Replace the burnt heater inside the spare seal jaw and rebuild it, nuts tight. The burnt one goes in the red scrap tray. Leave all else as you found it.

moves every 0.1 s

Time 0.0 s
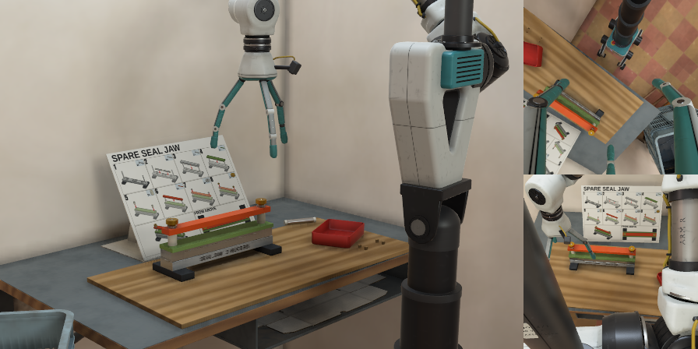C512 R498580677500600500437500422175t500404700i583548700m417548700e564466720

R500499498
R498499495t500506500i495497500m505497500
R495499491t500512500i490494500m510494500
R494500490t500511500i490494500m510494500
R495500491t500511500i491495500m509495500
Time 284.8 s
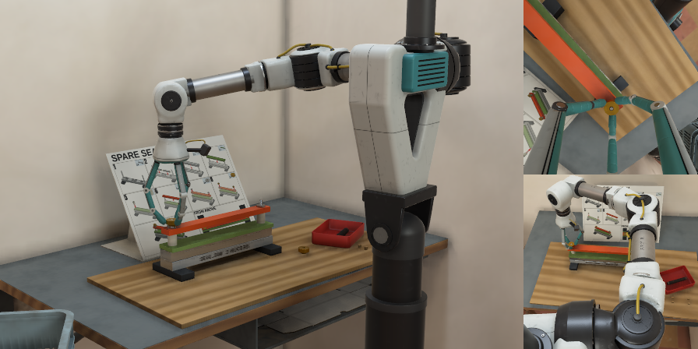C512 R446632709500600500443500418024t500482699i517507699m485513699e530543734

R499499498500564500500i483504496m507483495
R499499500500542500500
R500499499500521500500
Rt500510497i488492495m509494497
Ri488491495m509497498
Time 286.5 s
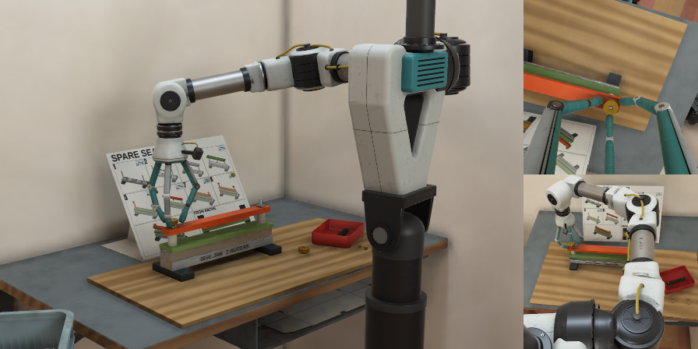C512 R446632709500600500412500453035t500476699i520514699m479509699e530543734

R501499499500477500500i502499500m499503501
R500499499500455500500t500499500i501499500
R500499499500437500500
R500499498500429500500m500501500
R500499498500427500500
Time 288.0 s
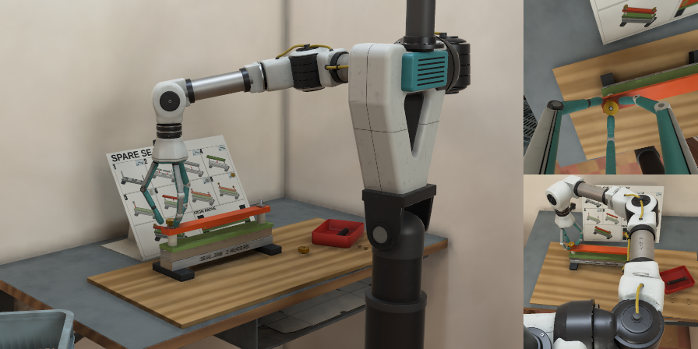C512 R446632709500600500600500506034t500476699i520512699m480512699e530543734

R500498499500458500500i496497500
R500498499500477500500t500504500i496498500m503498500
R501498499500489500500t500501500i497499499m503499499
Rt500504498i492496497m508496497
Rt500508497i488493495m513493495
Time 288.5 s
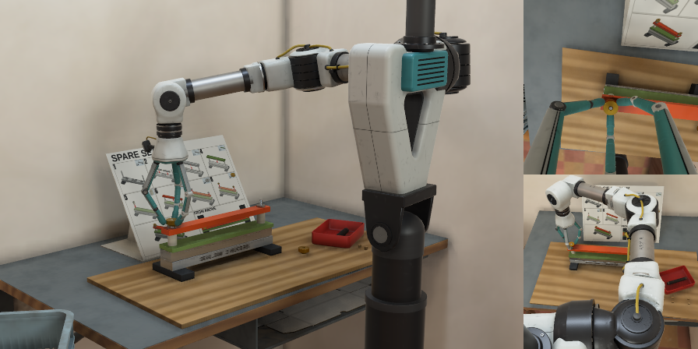C512 R446632709500600500594500534026t500481698i516510699m483509699e530543734

Rt500508497i487492495m514493495
Ri488493496
R500498498500512500500t500507498
R500498499500531500500m513494496
R500498499500550500500
R500498499500562501500
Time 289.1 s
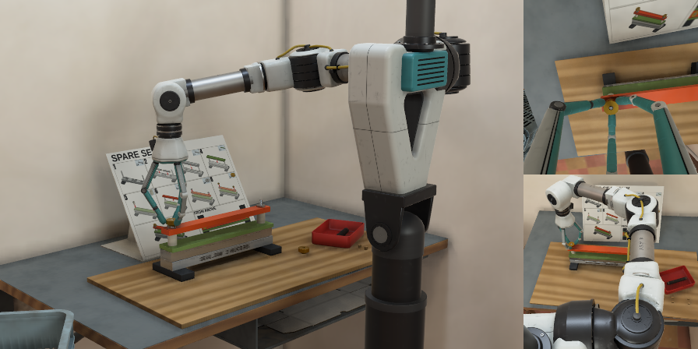C512 R446632709500600500600500510025t500481698i518507699m485511699e530544734

R500499499501567500500i485497495m509489496
R500499498500568500500i484501496m508485496
R500499498500569500500i484505497m506481496e498497499
R500498498500569500500i484508497m506480495
R499498498501569500500
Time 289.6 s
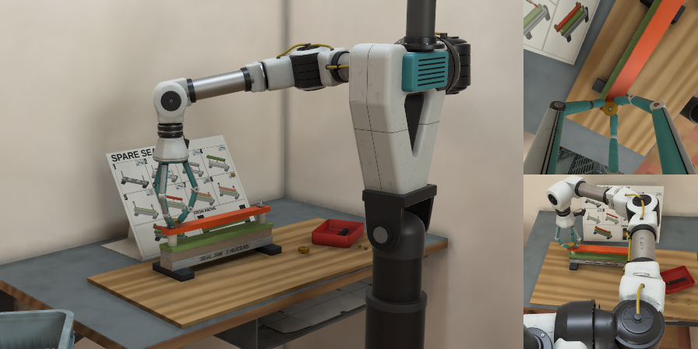C512 R446632709500600500561500421024t500481698i515508699m486514699e530543734

R499499498500569500500
R499499499500569500500
R500499500500569500500i488495496m508485496
R501499499500569500500i485495495m509489496
R502499499500569500500i487491495m510497497
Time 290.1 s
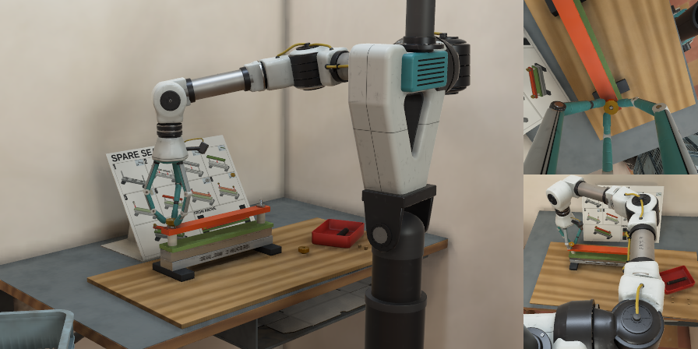C512 R446632709500600500472500404024t500482698i516511699m482502698e530542734

R501499498500568500500m512500497
R500499498500568500500
R500499498500557500500i483499496m512494496
R500500498500538500500t500506499i481503496m511490496
Rm509487496
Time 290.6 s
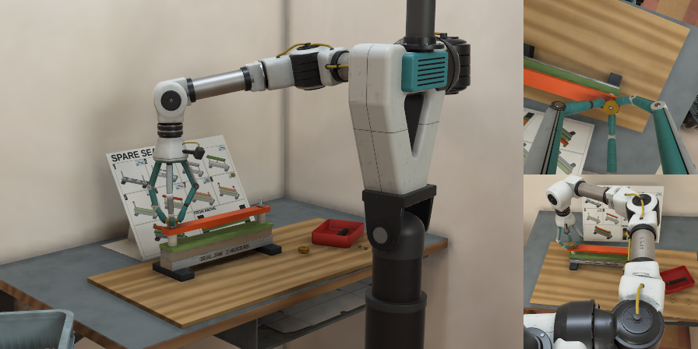C512 R446632709500600500413500450025t500481698i517506699m485512699e530542734

hold
Ri483503495m508485495
hold
Rt500506498i489500497m507490496
Rt500502499i496501499m502496499
R500499500t500499500i501500500m500500501
Rt500499500i501501500m499500500
Rt500498500i501502500m498500500
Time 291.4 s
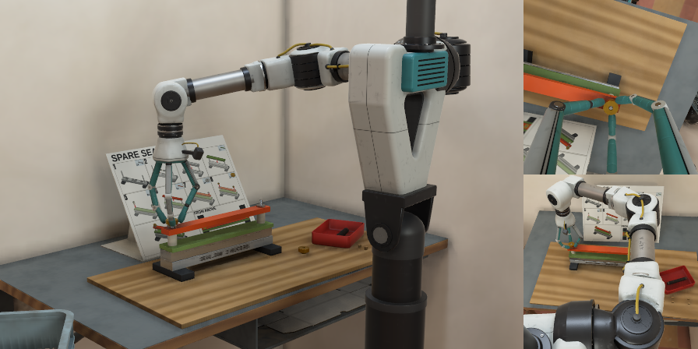C512 R446632709500600500412500453028t500480698i519506699m483513699e530543734

Rt500497500i501502500m498501500
Rt500494500i505505500m495502500
Rt500495501i505506501m494502501
Rt500496501m495501500
hold
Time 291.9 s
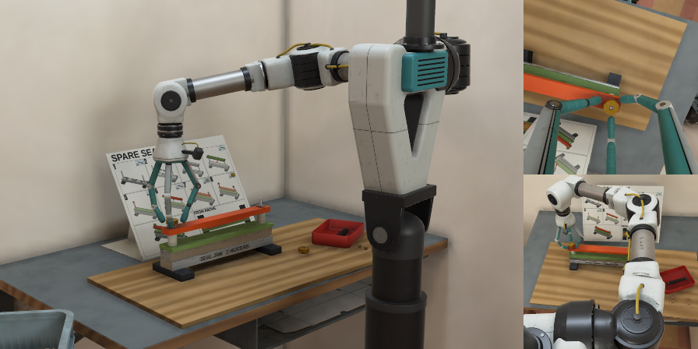C512 R446632709500600500412500453043t500472699i525513700m476515699e530543734

Ri500501500
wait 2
R500499499501482500500t500502500i497499499m502498500
R500499499501465500500t500507499i490495498m508495498
R500499499500450500500t500502500i497499500m502498500
R500499498500444500500t500498501i503501501m498501501
